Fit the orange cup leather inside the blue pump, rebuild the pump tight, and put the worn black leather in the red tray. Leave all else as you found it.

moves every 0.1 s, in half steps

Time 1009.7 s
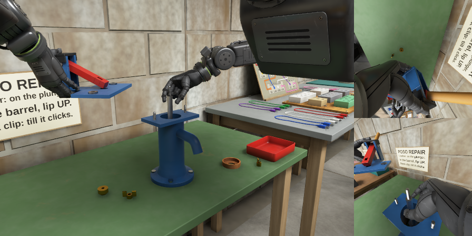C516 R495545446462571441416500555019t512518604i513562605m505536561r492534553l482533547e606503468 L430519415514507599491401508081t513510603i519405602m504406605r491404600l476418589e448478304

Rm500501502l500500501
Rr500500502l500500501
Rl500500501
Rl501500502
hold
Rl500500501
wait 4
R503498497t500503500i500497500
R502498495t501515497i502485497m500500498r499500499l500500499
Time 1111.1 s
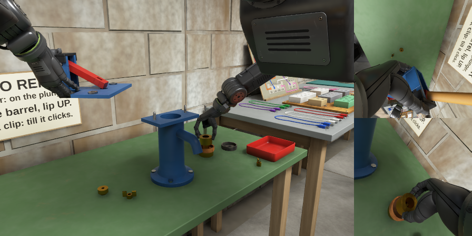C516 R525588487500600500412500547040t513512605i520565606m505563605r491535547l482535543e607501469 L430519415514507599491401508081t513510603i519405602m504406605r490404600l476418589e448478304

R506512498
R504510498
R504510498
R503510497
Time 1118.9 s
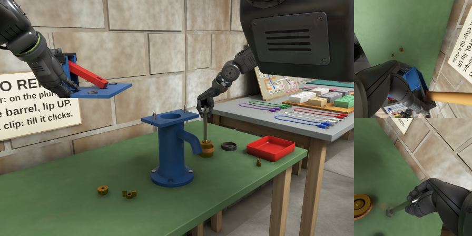C516 R526574511500600500412501547011t512526605i521549606m505548606r492534556l482532550e604490472 L430519415514507599491401508081t513510603i519405602m504406605r490404600l476418589e448478304

Rm500495500
Rt501505499i499495499m500499499r500500499
Rt501511498i499494499m500499498r500500498l500501499
Rt501513497m500498498r500500497l500500498 Lr500522505
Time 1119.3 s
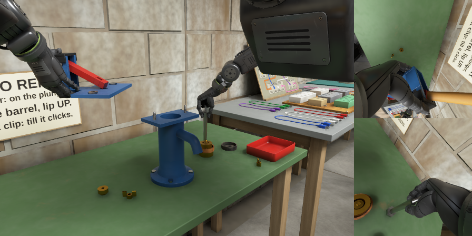C516 R526574511500600500412501547009t512527605i521549606m505548605r492534555l482533550e604490472 L430519415514507599491401508081t513510603i519405602m504406605r491404600l476418589e448478304

Rt501511497i498494498l501500498
Ri498492497m500496498r500500498l501500498
Rr500500498l501500498
Rr500500498l500500498
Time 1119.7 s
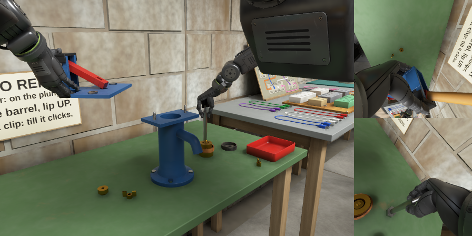C516 R526574511500600500412501547009t512527605i521549606m505548605r492534552l483533547e604490472 L430519415514507599491401508081t513510603i519405602m504406605r491404600l476418589e448478304

Rt502511497i498493498r500500498l500500498
Rr500500498l500500498
Rr500500498
Ri498492497m499496498r500500498l500501498
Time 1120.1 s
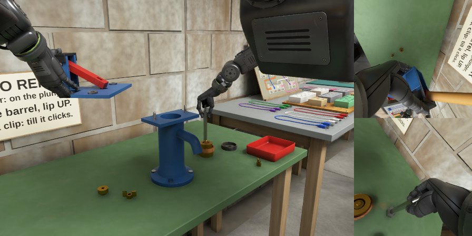C516 R526574511500600500412501547009t512527605i520549606m505548605r492533550l482533545e604490472 L430519415514507599491401508081t513510603i519405602m504406605r491404600l476418589e448478304

R503496497
R503490497r500501499
R503482497r500501499l500501499
R505474496t502513496m500496498
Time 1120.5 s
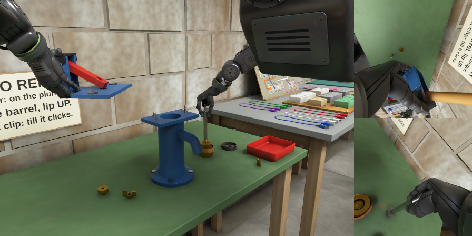C516 R526573511501600500412501547009t512527605i520549606m505547605r492534548l482534544e604490472 L430519415514507599491401508081t513510603i519405602m504406605r491404600l476418589e448478304

R504468490i498491497r499501499
R503460481
R502454473r500501499
R502450469r500501499 Lr499522505
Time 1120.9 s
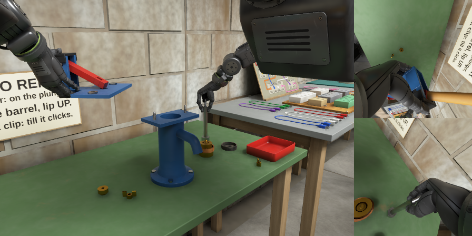C516 R526567508501600500412500547008t512527605i520549606m505547605r492535547l482535543e607486473 L430519415514507599491401508081t513510603i519405602m504406605r491404600l476418589e448478304

R503448460
R502454447
R500462437e515478500
R501468435
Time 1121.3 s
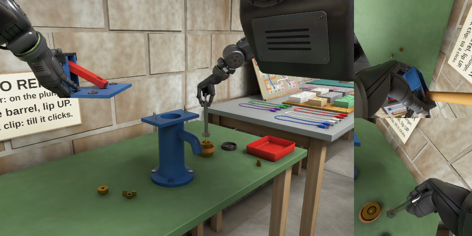C516 R526560500500600500412500548008t512527605i520549606m505547605r492536547l482535543e612482473 L430519415514507599491401508081t513510603i519405602m504406605r490404600l476418589e448478304

R500474437
R502482441
R502488447
R501494456
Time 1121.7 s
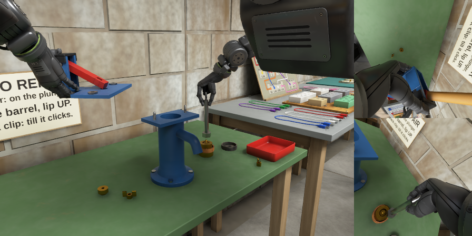C516 R525557490500600500412500548008t512527605i520549606m505547605r492536547l482535543e614481472 L430520415514507599491401508081t513510603i519405602m504406605r490404600l476418589e448477304

R503496466
R505498474
R503498481
hold
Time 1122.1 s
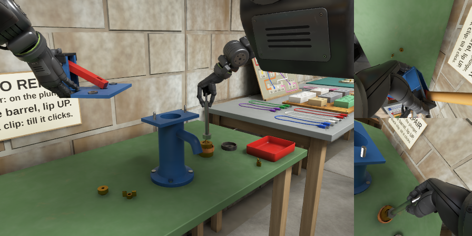C516 R525557487500600500412500547008t512527605i520549606m505547605r492536547l482535543e615482472 L430519415514507599491401508081t513510603i519405602m504406605r490404600l476418589e448477304

hold
hold
hold
hold
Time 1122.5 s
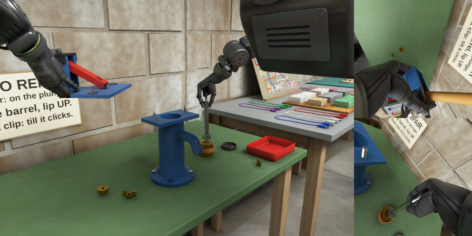C516 R525557486500600500412500547008t512527605i520549606m505547605r492536547l482535543e615482472 L430519415514507599491401508081t513510603i519405602m504406605r490404600l476418589e448477304

hold
Lr500522505
hold
hold
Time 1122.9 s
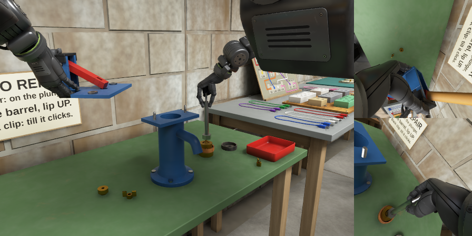C516 R525557486500600500412500547008t512527605i520549606m505547605r492536547l482535543e615482472 L430519415514507599491401508081t513510603i519405602m504406605r491404600l476418589e448477304

hold
R506496498
hold
hold
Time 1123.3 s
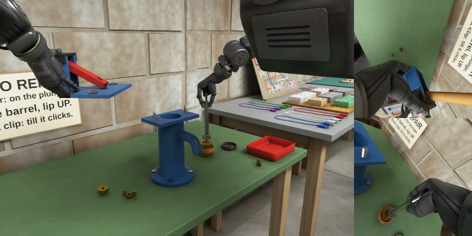C516 R525557486500600500412500547008t512527605i520549606m505547605r492536547l482535543e615482472 L430519415514507599491401508081t513510603i519405602m504406605r491404600l476418589e448477304

hold
hold
hold
hold
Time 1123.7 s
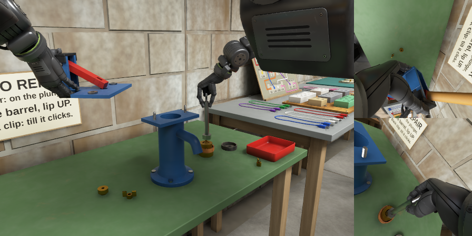C516 R525557486500600500412500547008t512527605i520549606m505547605r492536547l482535543e615482472 L430519415514507599491401508081t513510603i519405602m504406605r491404600l476418589e448477304

R504496498m500497499r500501500
R504498498
hold
R504498498
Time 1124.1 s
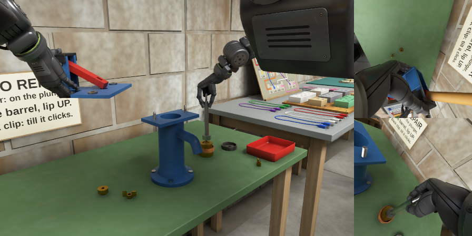C516 R525558486500600500412500547009t512527604i520549606m505547605r492536547l482535543e615482472 L430519415514507599491401508081t513510603i519405602m504406605r491404600l476418589e448477304

R502498499
hold
R501498497 Lr499522505
R503498497
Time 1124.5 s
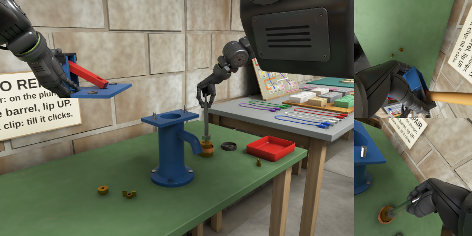C516 R524558486500600500412500547009t512527604i520549606m505547605r492536547l482535543e614482472 L430519415514507599491401508081t513510603i519405602m504406605r491404600l476418589e448477304

R504500498
R504500498
hold
R503500497
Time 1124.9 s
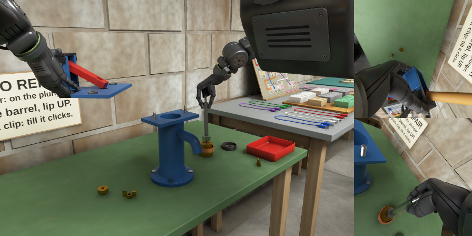C516 R524558487500600500412500547009t512527604i520549606m505547605r492536547l482535543e614483472 L430519415514507599491401508081t513510603i519405602m504406605r490404600l476418589e448477304

R503500497
R504502498
hold
R506502498
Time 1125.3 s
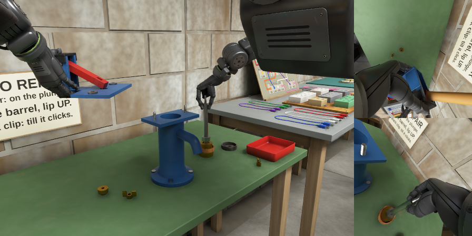C516 R524559487500600500412500547009t512527604i520549606m505547605r492536547l482535543e614483472 L430519415514507599491401508081t513510603i519405602m504406605r490404600l476418589e448477304

R506502498
R506504498
R504504498
R503504497
